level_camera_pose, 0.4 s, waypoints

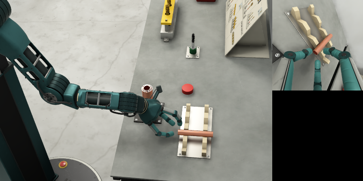R 34 1252 1043, 73 68 -11, 20 -37 -91, 37, tips 0 -26 152, 24 14 152, -23 13 153. Base. Camera 1308, -6 71 70, 100 8 0
R509813511573568489520463409037t500500500i500500500m500500500 B500500500

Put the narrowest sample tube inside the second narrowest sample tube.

R515819509573567489520463409037i500500499
